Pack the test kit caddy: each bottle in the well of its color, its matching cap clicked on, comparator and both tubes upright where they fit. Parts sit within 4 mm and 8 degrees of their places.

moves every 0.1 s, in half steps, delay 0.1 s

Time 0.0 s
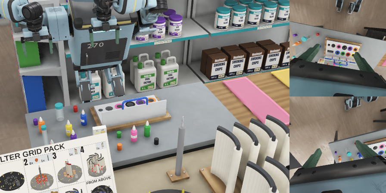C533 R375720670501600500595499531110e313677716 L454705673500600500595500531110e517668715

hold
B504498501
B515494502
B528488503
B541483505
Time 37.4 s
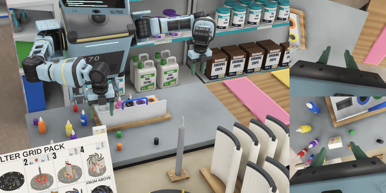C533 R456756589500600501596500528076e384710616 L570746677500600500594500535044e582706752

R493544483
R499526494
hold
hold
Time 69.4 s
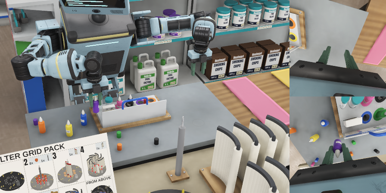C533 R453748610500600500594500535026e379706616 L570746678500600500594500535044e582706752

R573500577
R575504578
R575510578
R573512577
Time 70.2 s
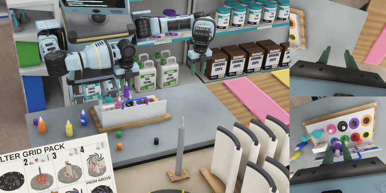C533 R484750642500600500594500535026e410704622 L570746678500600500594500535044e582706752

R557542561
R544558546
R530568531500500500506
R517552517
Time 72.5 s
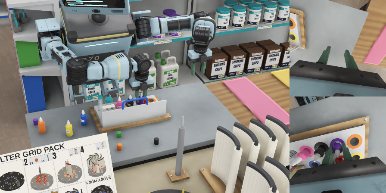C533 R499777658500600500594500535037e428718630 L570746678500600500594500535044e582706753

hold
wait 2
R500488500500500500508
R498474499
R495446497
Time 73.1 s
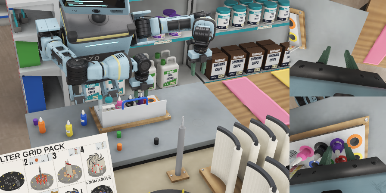C533 R499775658500600500594500535045e427716630 L570746677500600500594500535044e582706753

R490424493
R471428479497500498500
R450446464494500498500e445462471
R433470450492500497500e430472465
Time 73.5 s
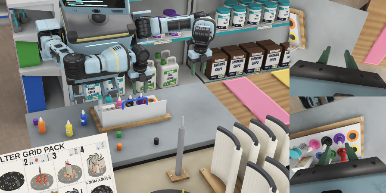C533 R495761654501600498594500535045e421708626 L570746678500600500594500535044e582706753

R421488441492500497500
R415498437492500497500
R415496437492500497500
R416498438491500499500
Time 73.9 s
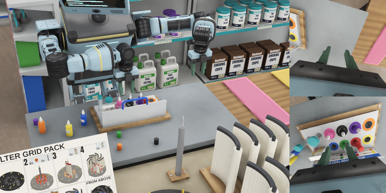C533 R480758644503600493594499535045e406706620 L570746678500600500594500535044e582706753

R416498438490500497500
R415500437490500497500
R415500437491500499500
R415500437491500499500e397500503
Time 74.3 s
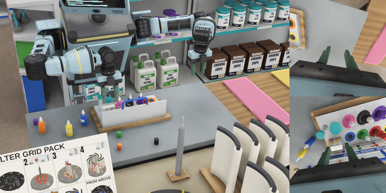C533 R459758629506599485594500535045e378707616 L570746678500600500594500535044e582706753

R415500437491500496500e399500511
R415502437492500497500e400506517
R415504437491500499500e401510522
R416506438490500497500e403508529
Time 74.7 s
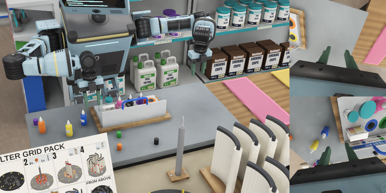C533 R442758617508598480594499535045e361707619 L570746678500600500594500535044e582706753

R416510438490502497500e410510534
R423516445492502497500e424516534
R433520452494500498500e438516532
R459520468496500499500e463512521
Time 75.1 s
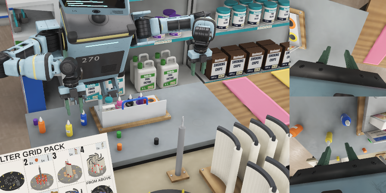C533 R424760604510596473594500535045e342710626 L570746678500600500594500535044e582706752

R482516484e480506510
R495508497
R500504500
hold
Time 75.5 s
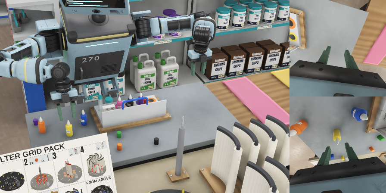C533 R418764599511595471594500535045e336712629 L570746678500600500594500535044e582706753

R500500500
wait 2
R500512500
R502526501
R502548501
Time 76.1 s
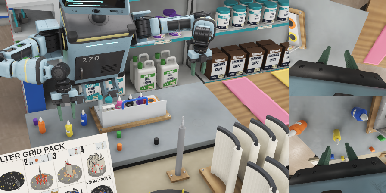C533 R418766599511595471594500535045e336713629 L570746678500600500594500535044e582706752

R500564500500500500494
R500556500
R500532500
R500514500500500500494
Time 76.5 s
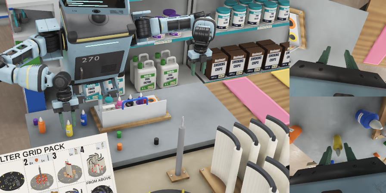C533 R418777600511595471594500535039e337718629 L570746677500600500594500535044e582706752

hold
hold
R500500500500500500494
hold
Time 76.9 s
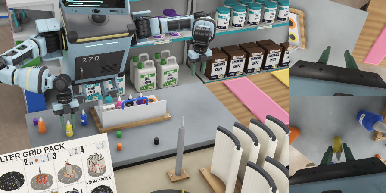C533 R418778600510595471594500535028e337718629 L570746678500600500594500535044e582706752

R500500500500500500494
hold
R500500500500500500494
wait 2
R500490500
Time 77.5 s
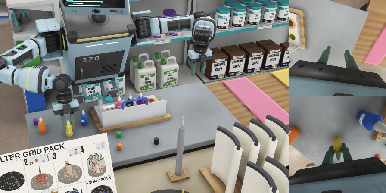C533 R418778600510595471594500535026e337718629 L570746678500600500594500535044e582706752

R503476502
R511454508500496500500
R523436516500492500500
R542426527500486500500e529466484
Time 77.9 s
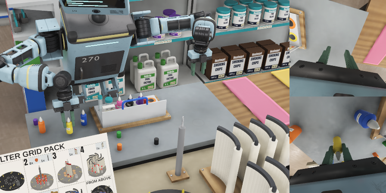C533 R419773600511595472593500536026e337716628 L570746677500600500594500535044e582706752

R559426537500482500500e543462477
R567432543500478500500e555462475 Le499492502
R571438545500476500500
R578450549500474500500
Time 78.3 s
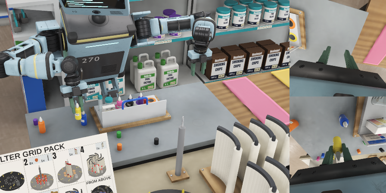C533 R433755609515595473587500550026e349706623 L570746678500600500594500535044e582705753

R585468553502474501500
R592480553500472500500
R595490553500470500500e590484483
R596496551501470498500e591488489
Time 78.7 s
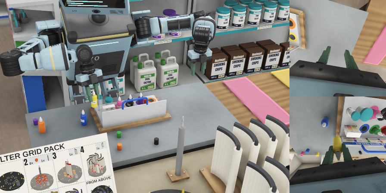C533 R452749620520595477575501566026e368702618 L570746678500600500594500535044e582705753

R597498550501470498500e591494493
R598498548501470498500
R600498546498470499500
R601500545498470499500
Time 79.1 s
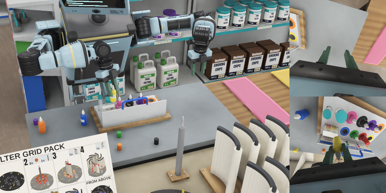C533 R471748629524595482560500580026e384701617 L570746678500600500594500535044e582705753

R603498542501470498500
R603498539501472498500
R603500539500470500500
R599502536500470500500
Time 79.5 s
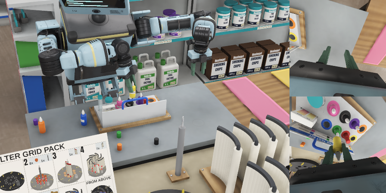C533 R496748639528595488539500592026e410702622 L570746677500600500594500535044e582705753

R594510533500474497500
R577534526500478497500
R556560518501484498500
R535576510500490500500
